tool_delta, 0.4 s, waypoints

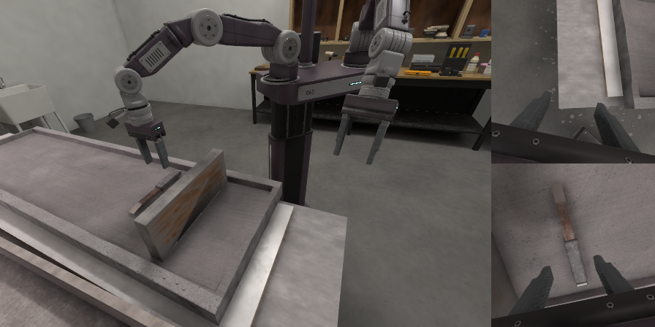R -320 381 609, 1 100 0, -90 1 44, 66. L 258 316 484, -26 91 -33, -78 0 63, 70. Camera 540, -4 56 83, 100 7 0

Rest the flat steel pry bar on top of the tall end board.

R503503589499501498500 L499500500
